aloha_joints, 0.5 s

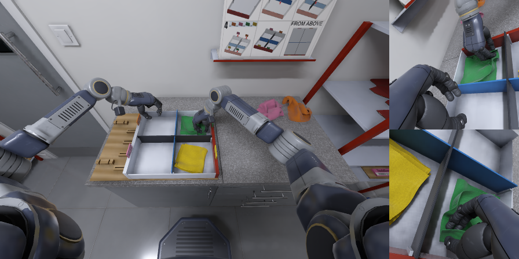R joints 14 62 -67 57 69 -76 -41, 562 -46 43, -7 -26 -96, 24 93 -27, 7, tips 15 37 124, 23 60 125, 6 59 124, -10 41 59, -21 41 53. L joints 55 76 -84 79 105 -55 -44, 567 187 158, 9 -15 -98, -52 84 -18, 28, tips 15 -25 124, 24 -68 125, 6 -69 125, -10 -41 66, -21 -39 59. Torso joints 650. Base. Head 0 52. Camera 110 1 634, 61 0 -79, 0 -100 0
[0.952, 1.321, -1.471, 1.384, 1.841, -0.966, -0.763, 0.30, 0.015, -0.025, 0.124, 0.024, -0.068, 0.125, 0.006, -0.069, 0.125, -0.010, -0.041, 0.066, -0.021, -0.039, 0.059, 0.250, 1.087, -1.175, 0.993, 1.198, -1.319, -0.714, 0.08, 0.015, 0.037, 0.124, 0.023, 0.060, 0.125, 0.006, 0.059, 0.124, -0.010, 0.041, 0.059, -0.021, 0.041, 0.053, 0.650, 0.000, 0.000, 0.000, 0.000, 0.908]

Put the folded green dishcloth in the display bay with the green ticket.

[0.952, 1.321, -1.471, 1.384, 1.841, -0.966, -0.763, 0.30, 0.015, -0.025, 0.124, 0.024, -0.068, 0.125, 0.006, -0.069, 0.125, -0.010, -0.041, 0.066, -0.021, -0.039, 0.059, 0.250, 1.087, -1.175, 0.992, 1.198, -1.319, -0.715, 0.19, 0.015, 0.030, 0.124, 0.024, 0.063, 0.125, 0.006, 0.064, 0.125, -0.010, 0.040, 0.065, -0.021, 0.039, 0.059, 0.650, 0.000, 0.000, 0.000, -0.001, 0.907]
